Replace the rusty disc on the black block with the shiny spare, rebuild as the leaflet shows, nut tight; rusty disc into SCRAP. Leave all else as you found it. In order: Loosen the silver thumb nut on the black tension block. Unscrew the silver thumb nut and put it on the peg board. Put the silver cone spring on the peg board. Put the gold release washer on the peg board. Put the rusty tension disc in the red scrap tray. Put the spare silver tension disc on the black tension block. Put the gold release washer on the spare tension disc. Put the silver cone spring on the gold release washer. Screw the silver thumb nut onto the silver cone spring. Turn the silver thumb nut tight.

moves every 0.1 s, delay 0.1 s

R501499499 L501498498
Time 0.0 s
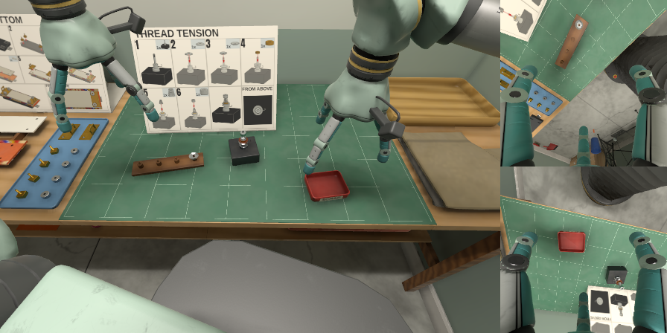C551 R542579325500600500405500533142t500418647i571541647m429541647e601531288 L438564336500600500595500468142t500582647i571459647m429459647e381530303

B500504504
B499513513
L499499499 B497527526
R495498499 B496539538
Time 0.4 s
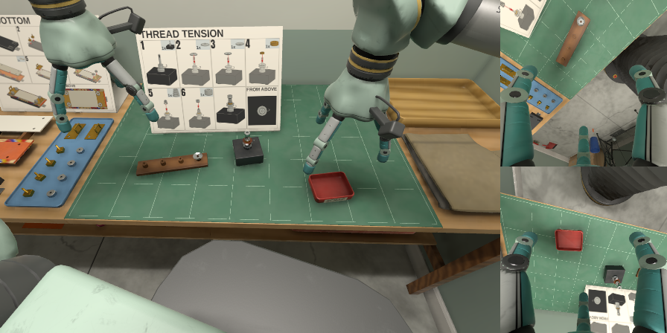C551 R539579326499600500405499532142t500418647i571541647m429541647e599531289 L436564336499600500595501469142t500582647i571459647m429459647e379530304

B494549547
B493555553
L498499499 B493557555
B494555554
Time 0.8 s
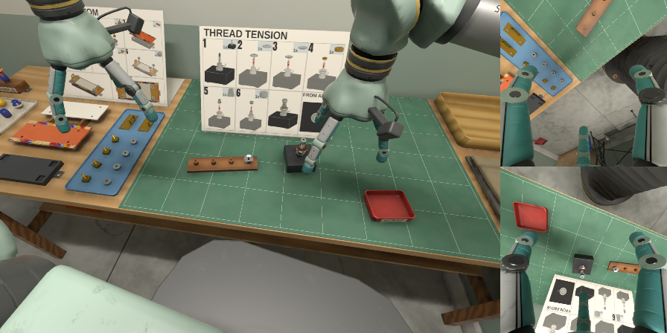C550 R534580331500600500405500530142t500418647i571541647m429541647e598532292 L431565340500600500595500470142t500582647i571459647m429459647e379531306

B494549548
B495540539
B497528528
B499515515
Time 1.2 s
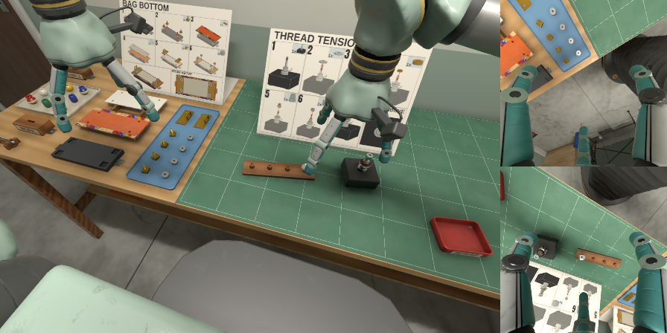C550 R540581330501600500405501531142t500418647i571541647m429541647e603533292 L436566340501600500595499469142t500582647i571459647m429459647e383531307

hold
hold
hold
hold
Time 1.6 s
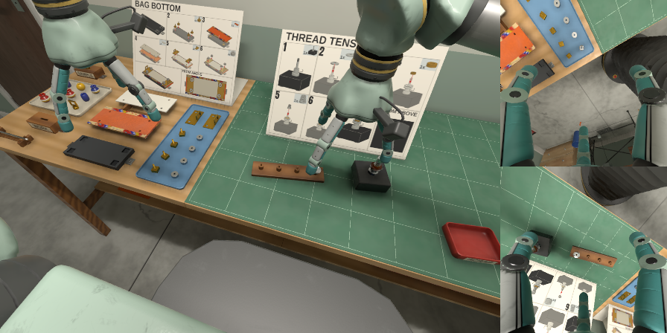C551 R541578330500600500405500532142t500418647i571541647m429541647e600530293 L437563341500600500595500468142t500582647i571459647m429459647e380528309

hold
hold
hold
hold
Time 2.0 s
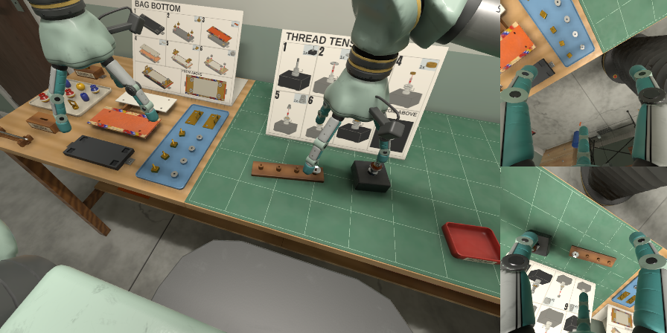C551 R539578331500600500405500532142t500418647i571541647m429541647e599530294 L435563342500600500595500468142t500582647i571459647m429459647e379529308

hold
hold
hold
hold
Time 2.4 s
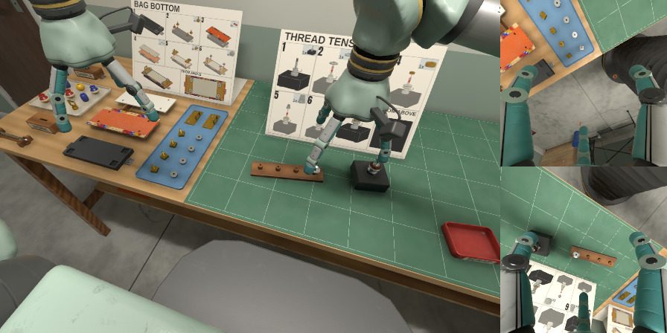C551 R539578331500600500405500532142t500418647i571541647m429541647e598530294 L436563342500600500595500468142t500582647i571459647m429459647e379529309

hold
hold
hold
hold
hold
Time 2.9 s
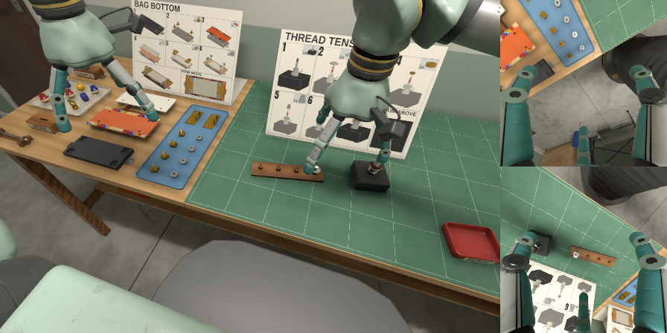C551 R539578331500600500405500532142t500418647i571541647m429541647e599530294 L436563342500600500595500468142t500582647i571459647m429459647e379529308

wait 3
R505500500t500502500i499499500m501499500
R511501503t500510500i492495500m508495500
R522503508t500512500i490494500m510494500
R531505512t500511500i491495500m509495500
R538507516t500507499i491495499m509495499
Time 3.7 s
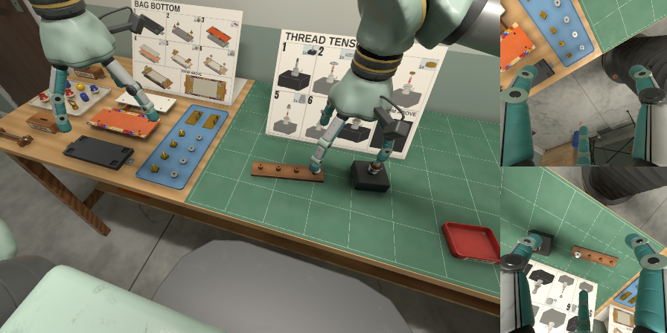C551 R542579332500600500405500532131t500427647i564537647m436537647e600530293 L436563342500600500595500468142t500582647i571459647m429459647e379529308

R542508517t500506500i491495500m509495500
R544509518t500505500i491495500m509495500
R543509518t500506500i490494500m510494500
R540509517t500507500i490494500m510494500
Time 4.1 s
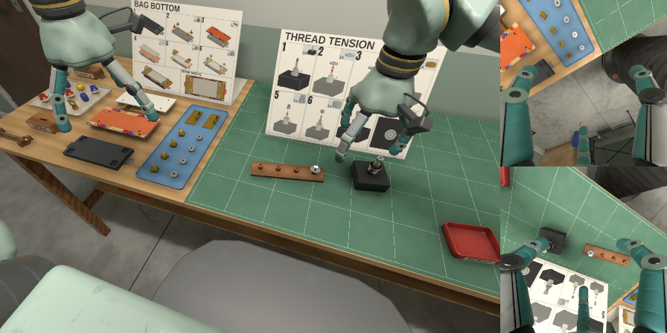C551 R554581338500600500405500532109t500436647i553531647m447531647e605531290 L436563342500600500595500468142t500582647i571459647m429459647e379529308

R535508514t500508500i490494500m510494500
R527506510t500508500i490494498m510494498
R519504507t500508500i490494494m510494494
R514503505t500508500i490494490m510494490
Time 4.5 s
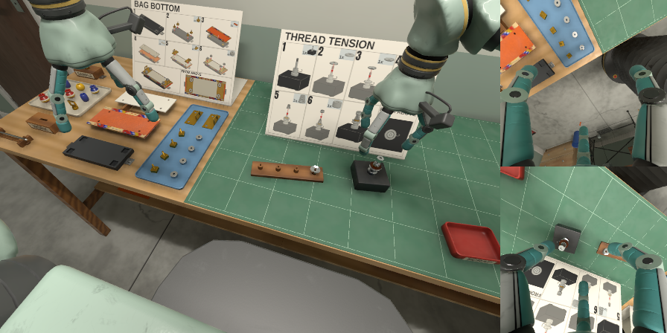C551 R566584343500600499405500532084t500445647i541524646m459524646e609533287 L436563342500600500595500468142t500582647i571459647m429459647e379529308

R512503504t500508500i489494488m511494488
R511503503t500512494i490494491m510494491
R511503503t500512491i490495495m510495495
R511503503t500511488i492496498m508496498
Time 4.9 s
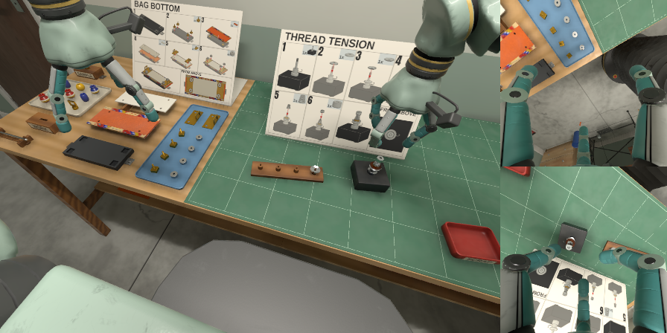C551 R570586345500600500405500532056t500456646i528516634m472516634e610533287 L436563342500600500595500468142t500582647i571459647m429459647e379529308

R511503503t500512491i495497500
R510504503t500509494i497498500m503498500
R510504503t500507498
R510504503t500505499
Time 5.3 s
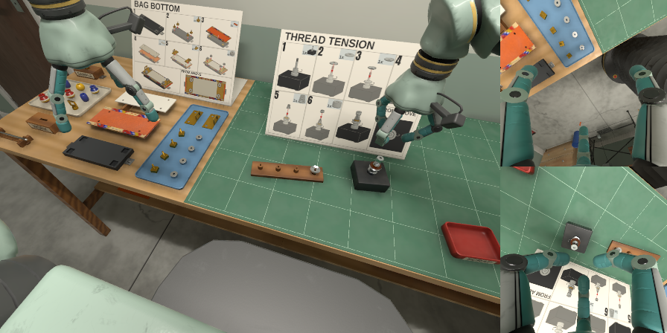C551 R574587346500600500405500532034t500471633i520512633m480512632e610534286 L436563342500600500595500468142t500582647i571459647m429459647e379529308

R510504503t500505500
R510505503t500500499i494497497m506497497
R509505503t500502500i499500500m500500501
R509506503i501500500m499500500
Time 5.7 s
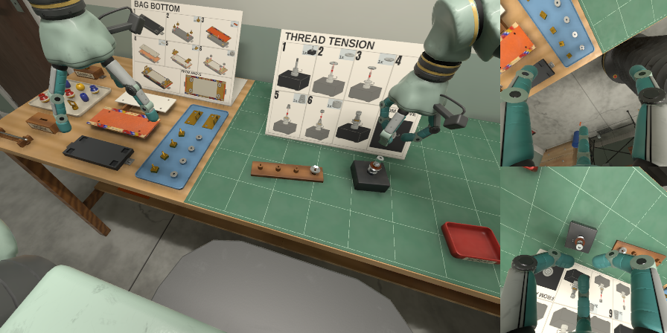C551 R577589348500600500405500532028t500476632i519511632m481511632e611535286 L436563342500600500595500468142t500582647i571459647m429459647e379529308

R509506502
R508507502i502501501
R507508501
R506509501
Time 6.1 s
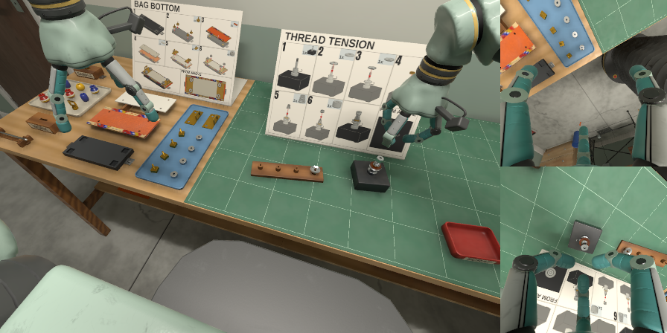C551 R579591349500600500405500532028t500477632i519511632m481511632e611536286 L436563342500600500595500468142t500582647i571459647m429459647e379529308

R504510500
R503509500
R502507499
R501504499
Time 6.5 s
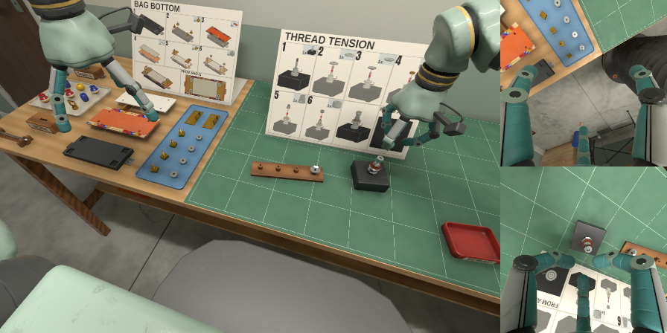C551 R581595350500600500405500532029t500478633i519511633m480511632e611538286 L436563342500600500595500468142t500582647i571459647m429459647e379529308

hold
hold
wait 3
R501498498
R501497497
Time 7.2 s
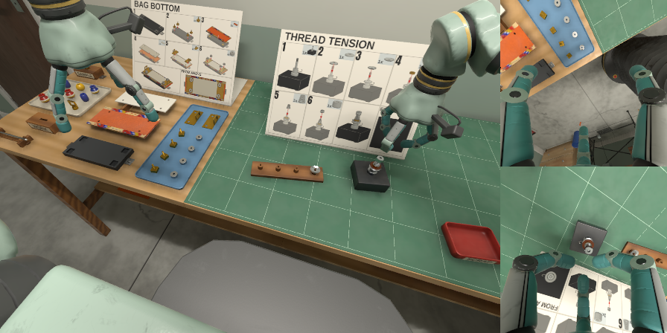C551 R581596350500600500405500532029t500478633i519511633m480511632e612539286 L436563342500600500595500468142t500582647i571459647m429459647e378529308

hold
hold
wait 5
R499503498t500502499i498499499m501500499
R497507498t500504498i495497497m505498497
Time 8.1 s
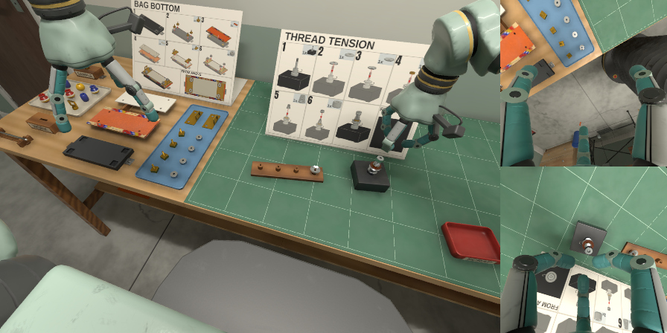C551 R581596350500600500405500532029t500478633i519511633m480511632e612539286 L436563342500600500595500468142t500582647i571459647m429459647e379529308

R495516497t500502500i498499499m502499500
R493524497t500503499i495497498m505497498
R494529497t500498501i501501502m498501502
R496529498t500499501m499501502
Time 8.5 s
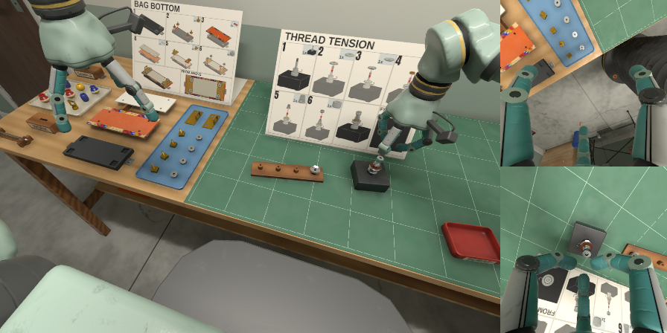C551 R579600349500600500405500532022t500480632i516509631m484509631e612542286 L436563342500600500595500468142t500582647i571459647m429459647e379529308

R499523498
R500518498
R500512498
R501508498
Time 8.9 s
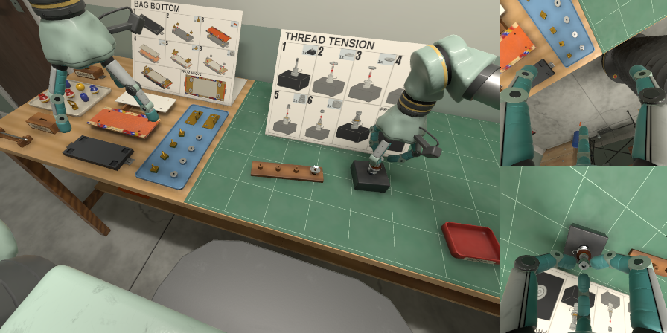C551 R578608349500600500405500532024t500479633i517510633m483510633e612547287 L436563342500600500595500468142t500582647i571459647m429459647e379529308

hold
hold
hold
hold
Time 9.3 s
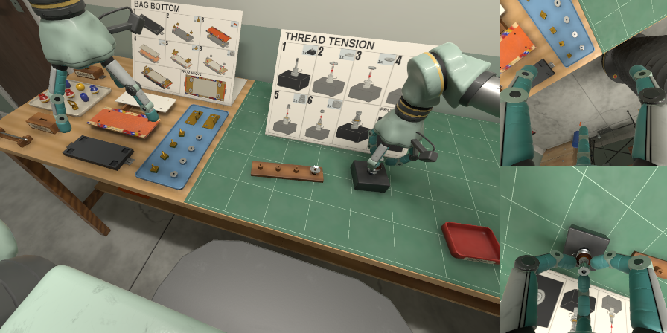C551 R578611349500600500405500532025t500479633i517510633m483510633e612549287 L436563342500600500595500468142t500582647i571459647m429459647e379529308

R500499499
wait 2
Rt500505500i496497500m505497500
hold
Rt500505500i495497500
Rt500504500i495497500m505497500
Rt500504500i495497500m505497500
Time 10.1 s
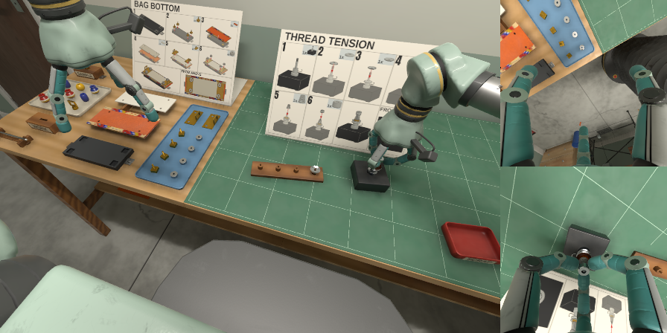C551 R578611349500600500405500532015t500484633i514508633m487508633e612549287 L436563342500600500595500468142t500582647i571459647m429459647e379529308

Rt500504500i500500499m501499499
Rt500501499i496498497m503498497
Rt500503496i493496494m507496494
Rt500503496
hold
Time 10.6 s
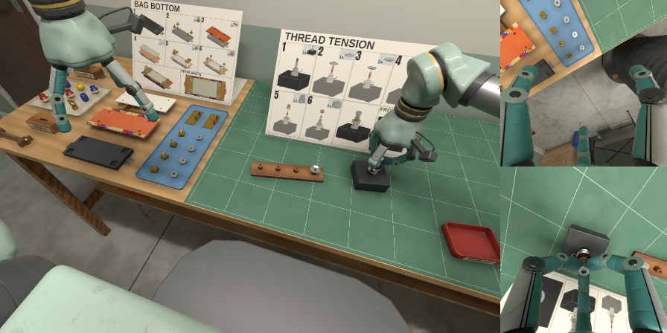C551 R578611349500600500405500532012t500486632i512507633m488507633e612549287 L436563342500600500595500468142t500582647i571459647m429459647e379529308

R501498498500494500500t500503498i493497496
R501498499500484500500
R501498499500468500500
R500498499500451500500
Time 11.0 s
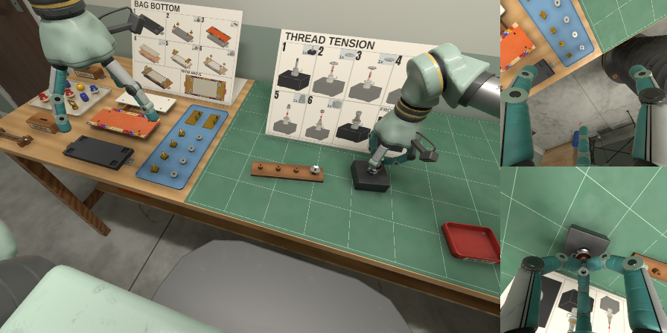C551 R578611349500600500404500527011t500486632i512507632m489506632e612549287 L436563342500600500595500468142t500582647i571459647m429459647e379529308

R500498499500439500500
R500498499500433500500
R500498499500431501500i493495495m508497495
R500498499500430501500t500505497m509497494
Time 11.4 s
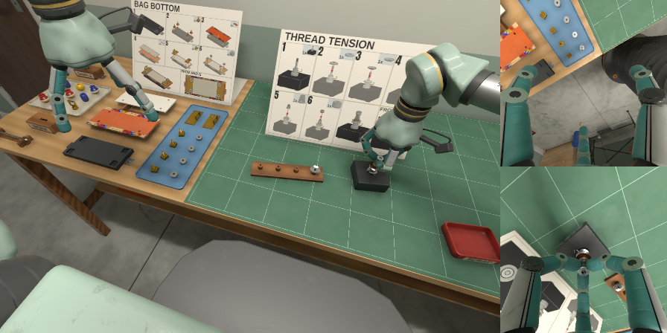C551 R578611349501600499405500468011t500486632i511507632m488506632e611546287 L436563342500600500595500468142t500582647i571459647m429459647e379529308

R500498499500429501500i492494494m510496494
R501498499501429500500
R501498499501429500500i491495494m509496494
R501498498501429500500
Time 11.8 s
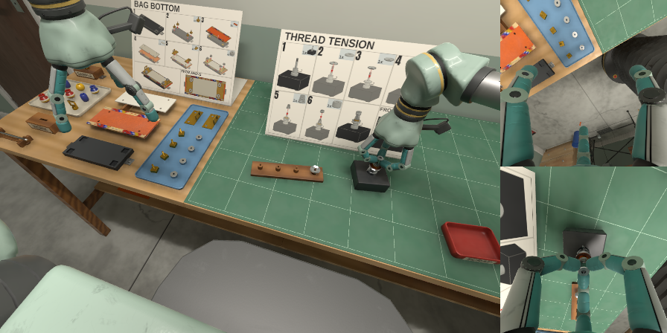C551 R578611349500600499455500411010t500487632i512506632m489506632e611542287 L436563342500600500595500468142t500582647i571459647m429459647e378529308

R501498499500429500500
R500498499500430500500
R500498499500430500500
R500498499500430500500
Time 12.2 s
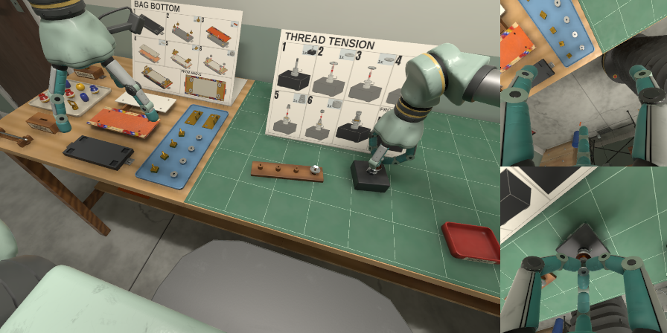C551 R578611349500600500532500405010t500487632i511506632m489506632e610539287 L436563342500600500595500468142t500582647i571459647m429459647e379529308

R500498499500429500500
R500498498500429500500
R500498498500429500500
R500498498500430501500
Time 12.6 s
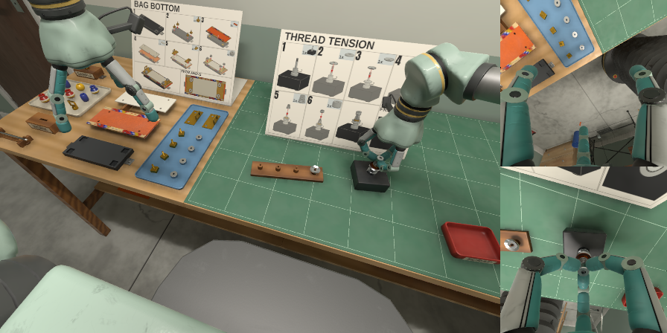C551 R578611349500600500589500455010t500487632i511506632m489506632e610537287 L435563342500600500595500468142t500582647i571459647m429459647e378529308

R500498499500430500500
R500498498500430500500
R501498498500429500500
R501498498500429500500
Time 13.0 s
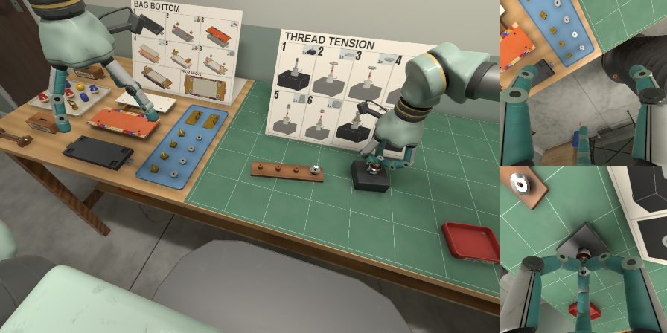C551 R578611349500600500595500531010t500487632i511506632m489506632e609535287 L435563342500600500595500468142t500582647i571459647m429459647e378529308

R501498499500435500500
R501498499500446500500
R500498498500461500500
hold
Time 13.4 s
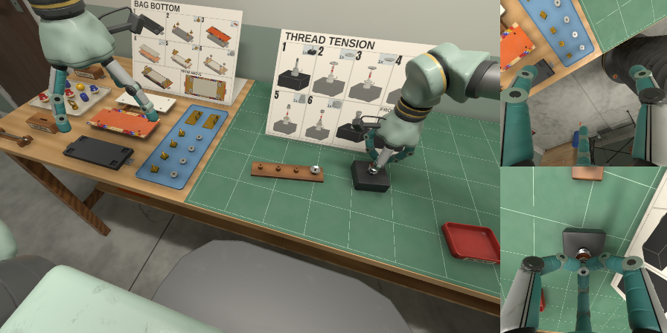C551 R578611349500600500550500587010t500486632i512506632m489506632e609533287 L436563342500600500595500468142t500582647i571459647m429459647e379529308

R501498499500490500500t500504498i493497496m508497495
Rt500503499i494498497m507497496
Rt500503498
hold
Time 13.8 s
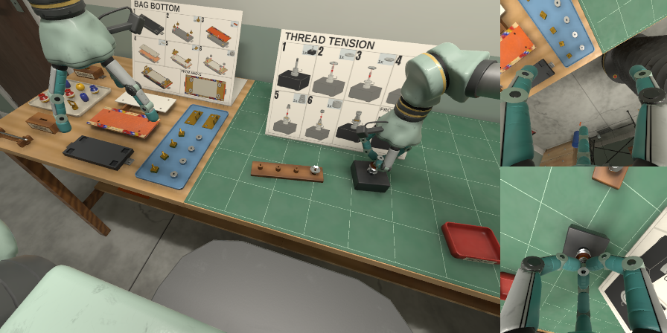C551 R578611349500600500532500595010t500486632i512506633m489506632e608533287 L436563342500600500595500468142t500582647i571459647m429459647e378529308

R501498498500502500500t500503498i495498497m505498497
R501498498500511500500t500501500i498499499m502499499
R501498498500524500500t500499500i501500500m499500500
R501498498500542500500t500498500i502501500m498501500
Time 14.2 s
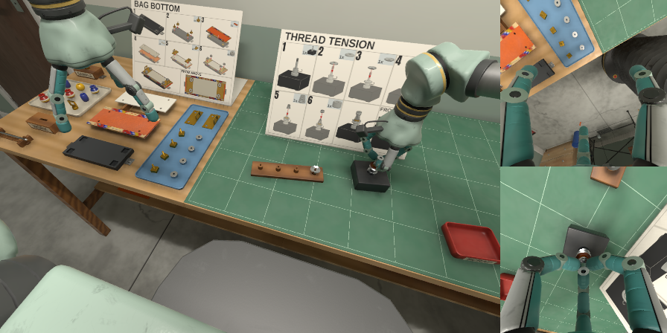C551 R578611349500600500537500593012t500486633i512506633m488507633e608533288 L436563342500600500595500468142t500582647i571459647m429459647e379529308

R500498498500556500500t500497499i502502499m497502499
R500498497500566500500t500497499i502502499
R500498497500569500500t500498500i502502500m497501500
R501499498501571500500m498501500
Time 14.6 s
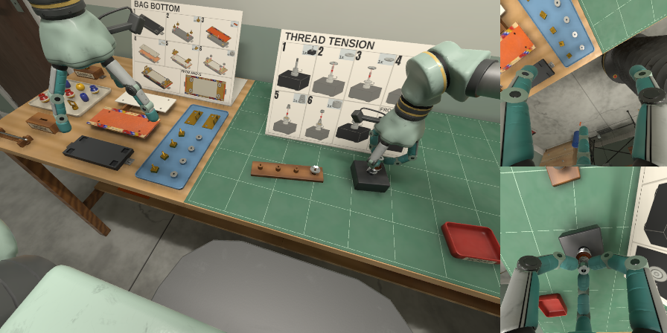C551 R578610349500600500583500555018t500482632i515508633m485508632e609534288 L436563342500600500595500468142t500582647i571459647m429459647e379529308

R501499498501571500500i501501500
R500499498501571500500
R501499498500571500500
R500499499500572500500
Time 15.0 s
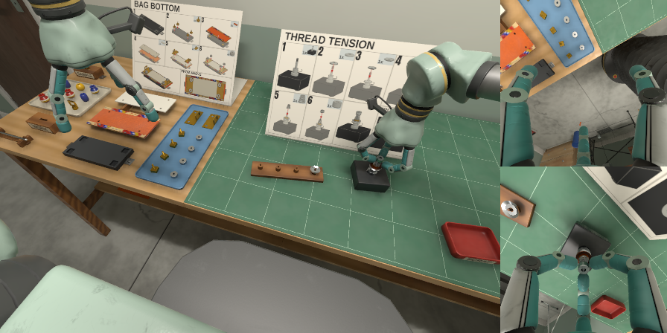C551 R578610349500600500598500480021t500482632i516509633m484509632e610535287 L436563342500600500595500468142t500582647i571459647m429459647e379529308

R501499499500572500500
R501499499500572500500e501512501
R501498499500571500500
R500499498500571500500
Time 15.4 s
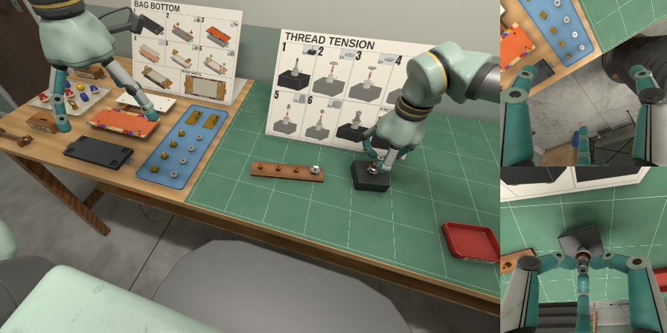C551 R579610349500600500554500416021t500482632i516509633m484509632e610537287 L436563342500600500595500468142t500582647i571459647m429459647e379529308

R500499498500571500500
R500499498500571500500
R500499499500571500500
R500499499500571500500
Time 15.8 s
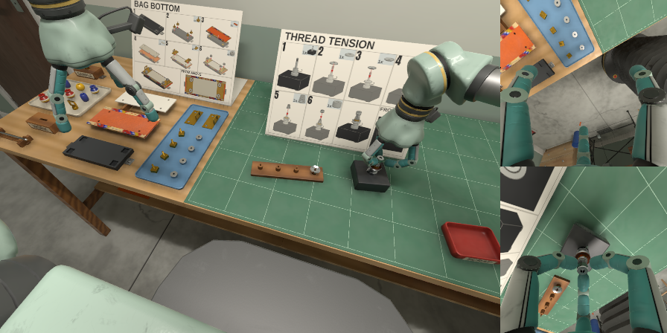C551 R578610349500600500478500402021t500482632i516509633m484509632e611541287 L436563342500600500595500468142t500582647i571459647m429459647e379529308

R501499499500572500500
R501499498500572500500
R501499498500572500500
R500498498500571500500
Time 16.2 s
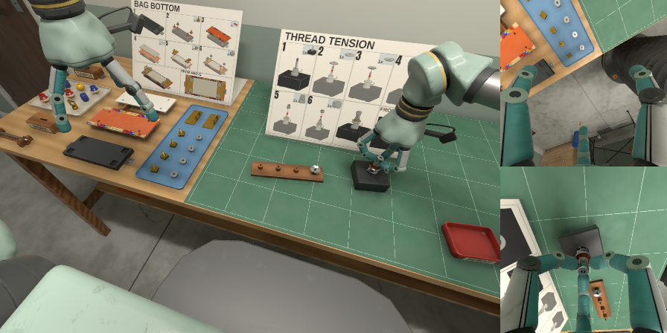C551 R578610349500600500415500448021t500482632i516509633m484509632e612544287 L436563342500600500595500468142t500582647i571459647m429459647e379529308

R500498499500571500500
R500499499500571500500
R501499499500571500500
R501499499500571500500
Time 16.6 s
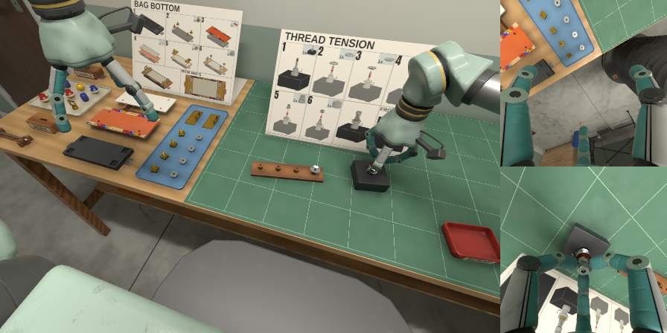C551 R578610349500600500403500524021t500482632i516509633m484509632e612547286 L436563342500600500595500468142t500582647i571459647m429459647e379529308

R501499498500570500500
R500499499500561500500
R500499498500548500500
R500499499500530500500
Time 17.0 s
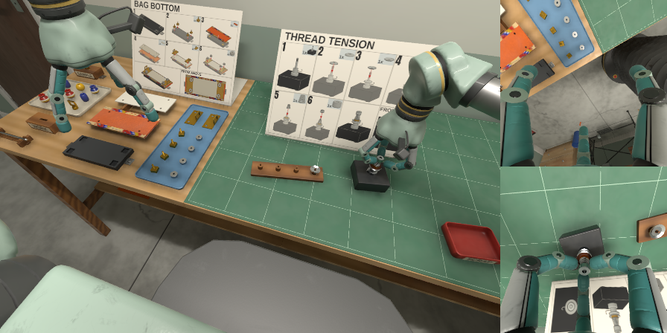C551 R578610349500600500444500583021t500482632i516509633m484509632e612551286 L436563342500600500595500468142t500582647i571459647m429459647e379529308

hold
hold
hold
hold
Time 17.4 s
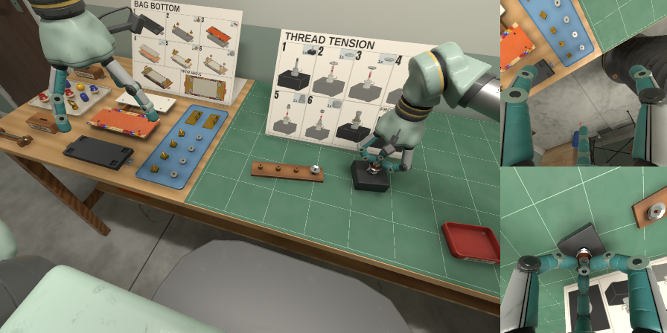C551 R578610349500600500461500592021t500482632i516509633m484509632e612552286 L436563342500600500595500468142t500582647i571459647m429459647e379529308

Rt500504500i496498500m504498500
Rt500505500
Ri495498500m504498500
Rt500504500i495497500m504498500
Rt500499500i499499499m501500499
Rt500501498i497498497m503498497
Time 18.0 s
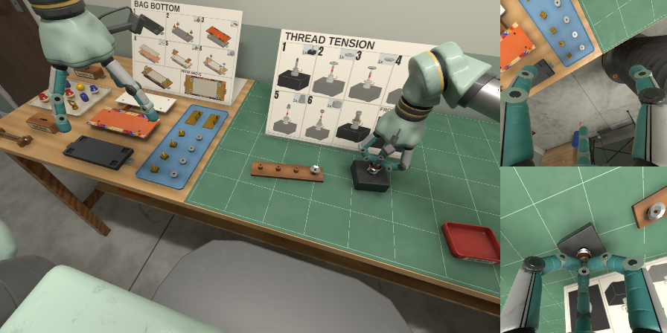C551 R578610349500600500461500592012t500486633i512507634m487507633e612552286 L436563342500600500595500468142t500582647i571459647m429459647e379529308

R501499498t500503497i494497495m506497495
Rt500505497i492496495m507496495
R501498498500499500500
R501498498500489500500
R501498499500477500500t500503498
